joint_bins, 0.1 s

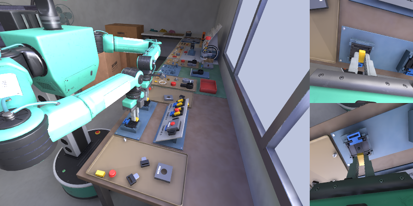R joints 87 33 -92 116 -95 88 -89, 488 -91 79, 0 0 -100, 14 99 0, 14. L joints 82 34 -87 118 83 -92 86, 478 94 79, 1 1 -100, 5 -100 -1, 14. Torso joints 565. Base. Camera 720 -558 521, -23 79 -57, 96 29 3

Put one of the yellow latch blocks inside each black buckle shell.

127 126 127 130 126 127 124 1 127 126 127 128 126 129 128 0 128 128 128 128
